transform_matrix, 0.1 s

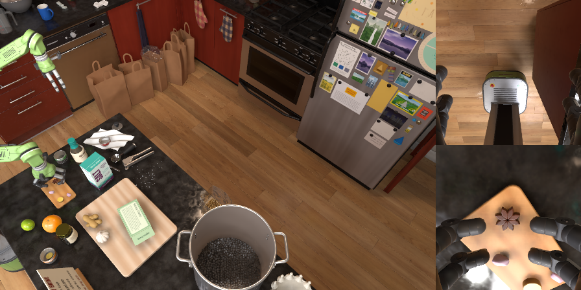R 350 -443 25, 0 1 -100, 86 -51 0, 41, tips 19 -29 131, 18 29 131, -18 28 131, -18 -28 131. L 635 -17 221, 0 0 -100, 0 -100 0, 126, tips 18 74 147, 18 -74 147, -18 -74 147, -18 74 147. Base. Camera 396 -1518 1324, 43 43 -79, 73 -68 2
right matrix: 0.506 0.863 0.003 0.350 0.863 -0.506 0.007 -0.443 0.008 -0.001 -1.000 0.025; gripper: 0.041; thumb: 0.019 -0.029 0.131; index: 0.018 0.029 0.131; middle: -0.018 0.028 0.131; ring: -0.018 -0.028 0.131
left matrix: 1.000 0.000 -0.001 0.635 0.000 -1.000 0.001 -0.017 -0.001 -0.001 -1.000 0.221; gripper: 0.126; thumb: 0.018 0.074 0.147; index: 0.018 -0.074 0.147; middle: -0.018 -0.074 0.147; ring: -0.018 0.074 0.147
base: 0.000 0.000 0.000

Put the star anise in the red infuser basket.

right matrix: 0.502 0.865 0.001 0.349 0.865 -0.502 0.007 -0.445 0.007 -0.002 -1.000 0.010; index: 0.018 0.028 0.131; middle: -0.018 0.029 0.131
left matrix: 1.000 0.000 0.000 0.635 0.000 -1.000 0.000 -0.017 0.000 0.000 -1.000 0.221
